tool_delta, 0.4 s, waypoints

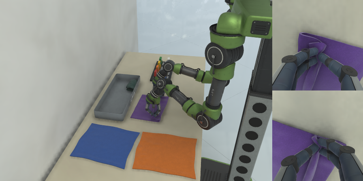R 124 1044 1506, 3 100 0, 99 -3 13, 0, tips 0 -6 146, 12 9 147, -12 9 147. L 72 1044 1296, 3 100 0, -99 3 10, 0, tips 0 10 145, 12 -7 147, -12 -7 147. Base. Camera 1080, -2 55 83, 100 4 0

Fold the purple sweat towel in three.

R500500500500500500530t500482499i500514499m500514500 L500500500500500500530t500514501i500484499m500484499 B500500500
